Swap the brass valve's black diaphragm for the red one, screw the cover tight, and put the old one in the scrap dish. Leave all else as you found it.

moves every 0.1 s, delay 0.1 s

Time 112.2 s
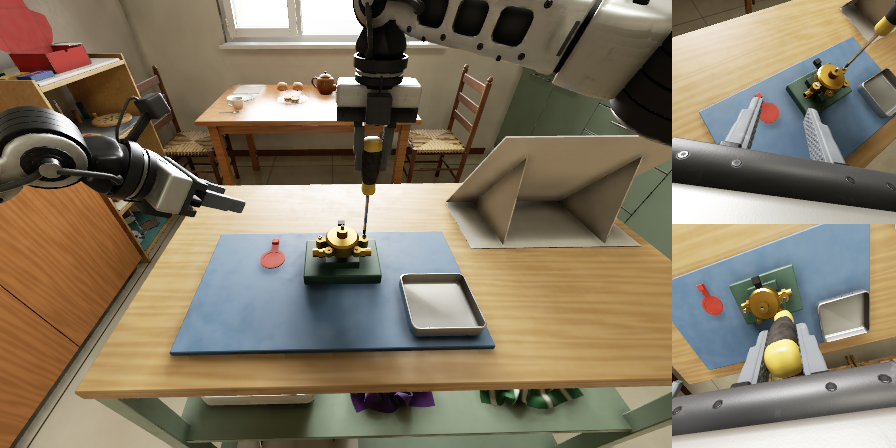C541 R513559352500600501599500486029e569515307 L456568341548567556576500435048e379536259 E494540

R500499500500559500500
R500499500500559500500
R500501499500554500500e499493498
R500504499500534500500
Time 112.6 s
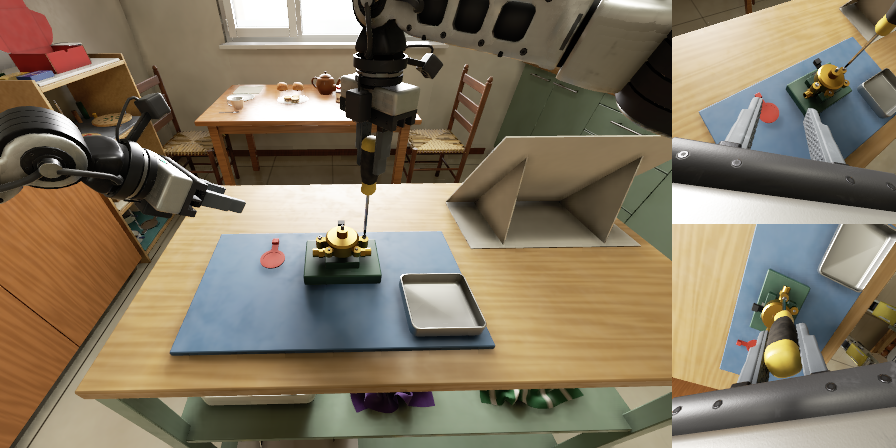C541 R513559352500600501553500415029e569513307 L456568341548567556576500435048e379536259 E494540

R500506500500508500500
R500505500499478500500
R500504501499454500500
R500503500500444500500
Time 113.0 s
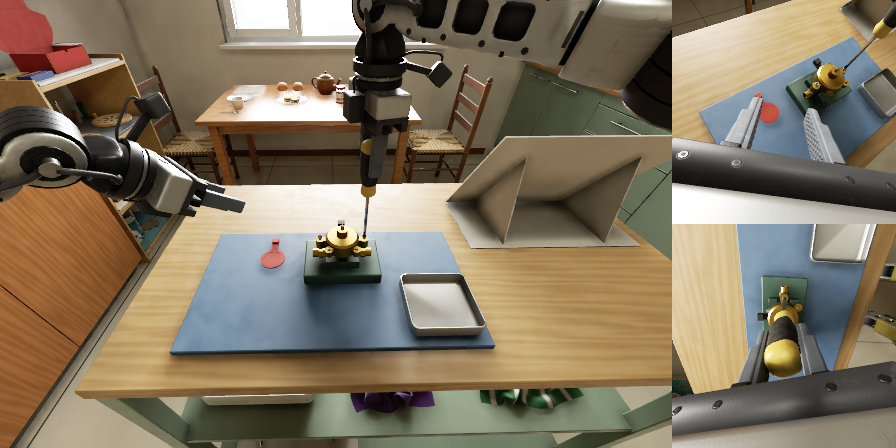C541 R513560352500600500547500412029e569513307 L456568341548567557576500435048e379536259 E494540

R500503500500442500500
R500503500500441500500
R500503501500441500500
R500503501500441500500
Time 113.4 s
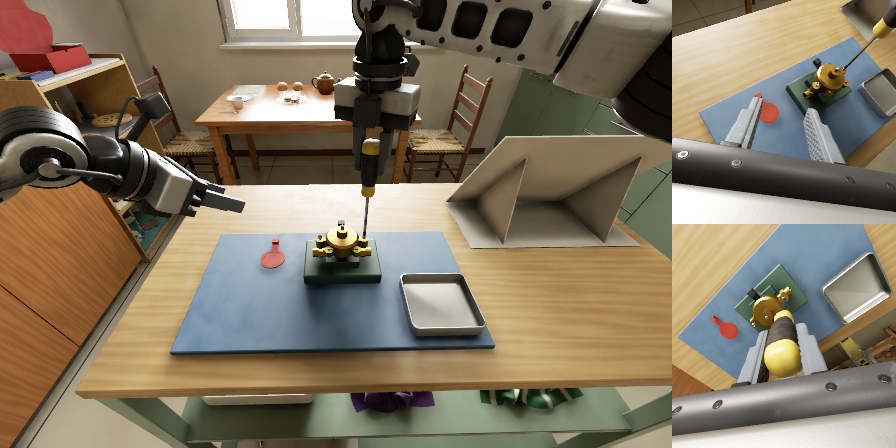C541 R513560352500600501595500468029e569514307 L456568341548567557576500435048e379536259 E494540

R500503501500441500500
R500503500500441500500
R500503500500441500500
R501503500500441501500
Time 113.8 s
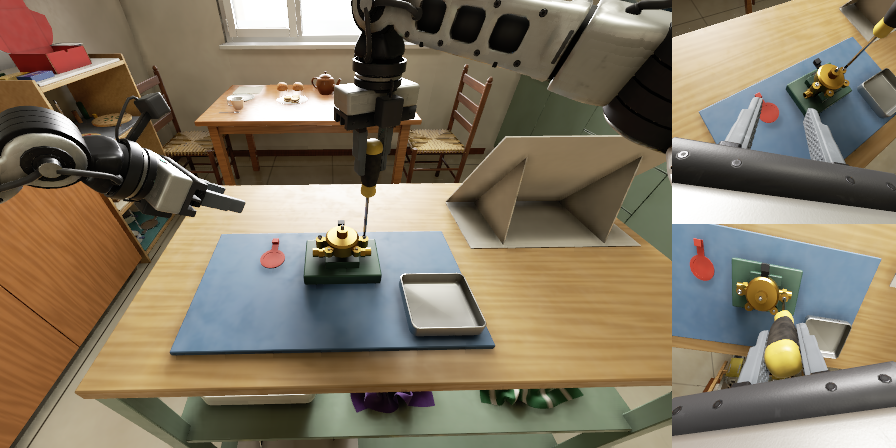C541 R513560352500600500586499551029e569517308 L456568341548567557576500435048e379536259 E494540

R501503501499441501500
R500503501500441500500e501502500
R499503500500441500500
R500503500500441500500
